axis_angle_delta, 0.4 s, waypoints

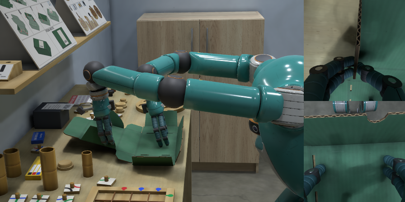R 467 -31 21, -25 3 -97, 1 100 3, 101, tips 0 -60 146, 12 58 147, -12 59 147. L 645 92 56, -14 0 -99, 0 -100 0, 0, tips 0 8 144, 12 -6 145, -12 -7 147. Base. Camera 367 1558 635, 8 -95 -29, -100 -8 -3

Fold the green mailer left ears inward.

right position: -0.1 0.0 -1.2; rotation: 0.74 0.67 -0.10 0.9; gripper: 8.6; thumb: 0.0 0.5 0.1; index: 0.0 0.0 0.0; middle: 0.0 0.1 0.0
left position: -2.3 0.0 3.0; rotation: -0.05 -0.97 -0.24 1.9; thumb: 0.0 -2.4 -1.5; index: 0.0 1.7 -0.8; middle: 0.0 1.9 -1.1
base: 0.0 0.0 0.0
